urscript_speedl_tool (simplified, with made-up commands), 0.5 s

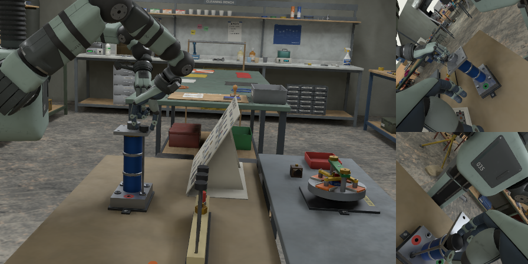R -138 265 1282, 0 100 1, -99 0 12, 18, tips 12 18 104, 13 61 105, 5 36 62, -8 33 55. L -181 251 1541, 0 100 0, -21 0 98, 52, tips 12 -7 105, 20 -71 105, 5 -71 105, -9 -34 55. Base. Camera 502, 1 21 98, 100 -4 0

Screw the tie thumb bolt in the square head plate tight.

right: speedl(in_tool([0.000, 0.001, 0.000, 0.00, 0.00, -1.04]), a=5)
right: rq_move(198)
right: set_thumb([0.000, 0.000, 0.000])
right: set_index([0.000, 0.000, 0.000])
right: set_middle([0.000, 0.000, 0.000])
right: set_ring([0.000, 0.000, 0.000])
left: speedl(in_tool([0.001, 0.001, 0.000, 0.00, 0.00, 0.00]), a=5)
left: rq_move(91)
left: set_thumb([0.000, 0.000, 0.000])
left: set_index([0.000, 0.000, 0.000])
left: set_middle([0.000, 0.000, 0.000])
left: set_ring([0.000, 0.000, 0.000])
set_base([0.000, 0.000, 0.000])
